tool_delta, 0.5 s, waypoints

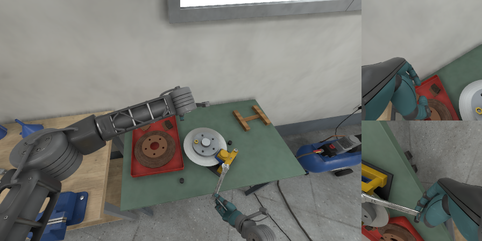R 164 754 139, -62 10 77, 6 99 -8, 0, tips 14 41 123, 24 54 125, 6 55 125, -10 43 56. L -4 510 430, 0 100 3, 23 3 -97, 14, tips 17 -26 107, 17 -68 108, 6 -43 74, -10 -41 66. Base. Camera 860, 0 79 61, 100 0 0

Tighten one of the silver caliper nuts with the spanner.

R494500496500500500500t505539475i493474486m499479487r500500500 L500500500500500500501t500500500i500500500m500500500r500500500 B500500500
